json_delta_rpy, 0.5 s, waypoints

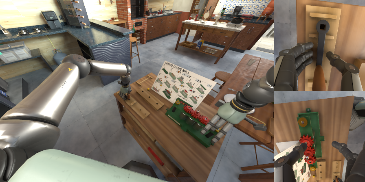R 415 -320 232, 1 0 -100, -81 59 0, 61, tips 0 -40 145, 23 103 129, 0 38 147, -23 102 129. L 656 239 30, 9 11 -99, 82 -57 2, 32, tips 0 26 145, 23 -24 147, 0 -23 147, -23 -24 146. Base. Camera 134 17 671, 68 15 -72, 22 -98 0

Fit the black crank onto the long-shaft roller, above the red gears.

{"right": {"position": {"x": -0.1, "y": 0.0, "z": 0.0}, "thumb": {"thumb_x": 0.0, "thumb_y": -0.5, "thumb_z": 0.0}, "index": {"index_x": 0.0, "index_y": 0.3, "index_z": -0.4}, "middle": {"middle_x": 0.0, "middle_y": 0.1, "middle_z": 0.0}, "ring": {"ring_x": 0.0, "ring_y": 0.1, "ring_z": -0.1}}, "left": {"position": {"x": -0.1, "y": -0.1, "z": 0.0}, "grip": 0.12, "thumb": {"thumb_x": 0.0, "thumb_y": -8.9, "thumb_z": 0.0}, "index": {"index_x": 0.0, "index_y": 9.2, "index_z": 0.0}, "middle": {"middle_x": 0.0, "middle_y": 9.1, "middle_z": 0.0}, "ring": {"ring_x": 0.0, "ring_y": 7.2, "ring_z": 0.0}}}
